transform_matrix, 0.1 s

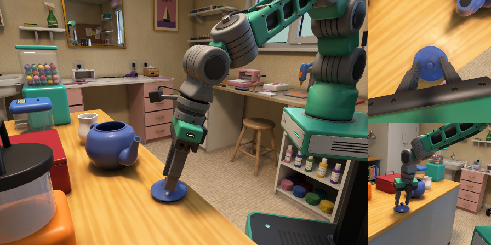R 524 377 41, 26 10 -96, 33 -94 0, 46. Camera 411 799 319, 18 -93 -32, -98 -19 2
matrix: 0.907 0.330 0.261 0.524 0.316 -0.944 0.095 0.377 0.277 -0.004 -0.961 0.041; gripper: 0.046

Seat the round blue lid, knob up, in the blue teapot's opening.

matrix: 0.907 0.330 0.261 0.524 0.316 -0.944 0.095 0.377 0.278 -0.004 -0.961 0.040; gripper: 0.006
